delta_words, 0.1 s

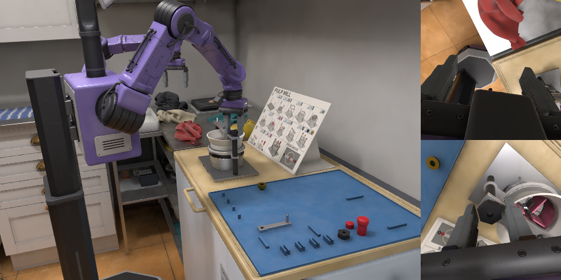R 70 381 1216, 1 100 0, -88 1 47, 41. L -179 275 1671, 0 100 0, 95 0 -31, 94. Base. Camera 567, -1 32 95, 100 5 0

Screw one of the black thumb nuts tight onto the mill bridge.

R right 0 ccw 23 L right 0 B500500500
